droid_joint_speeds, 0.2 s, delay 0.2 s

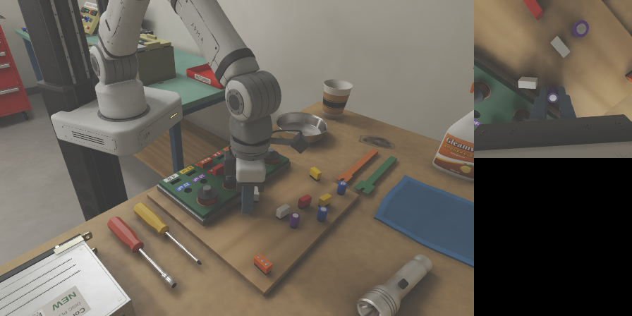R joints 28 40 86 0 53 -52, 597 -283 36, 0 0 -100, 40 -91 0, 16. Torso joints 500. Camera 743 -713 443, -30 77 -55, 92 38 2

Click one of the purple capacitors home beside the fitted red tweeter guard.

[0.01, -0.20, 0.01, 0.00, 0.19, -0.06, 1.00, 0.000]
